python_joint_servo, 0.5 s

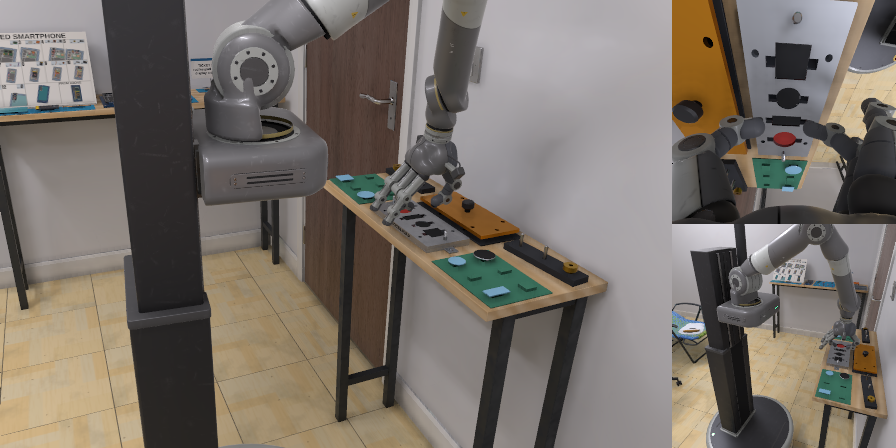R joints 9 51 36 115 -51 28 -137, 495 227 902, -2 18 -98, -99 -10 0, 47, tips 0 -36 158, 30 106 170, 0 34 160, -30 107 170. Torso joints 885. Base. Camera -132 -935 1427, 31 86 -40, 95 -32 3
arm.servo_j([0.158, 0.886, 0.630, 2.013, -0.887, 0.492, -2.392])
arm.gripper.move(0.047)
arm.move_thumb(0.000, -0.036, 0.158)
arm.move_index(0.030, 0.106, 0.170)
arm.move_middle(0.000, 0.034, 0.160)
arm.move_ring(-0.030, 0.107, 0.170)
torso.move(0.885)
base.move(0.000, 0.000, 0.000)

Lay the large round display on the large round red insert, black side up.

arm.servo_j([0.289, 0.849, 0.569, 1.998, -0.916, 0.590, -2.578])
arm.gripper.move(0.048)
arm.move_thumb(0.000, -0.037, 0.158)
arm.move_index(0.030, 0.124, 0.157)
arm.move_middle(0.000, 0.035, 0.160)
arm.move_ring(-0.030, 0.124, 0.157)
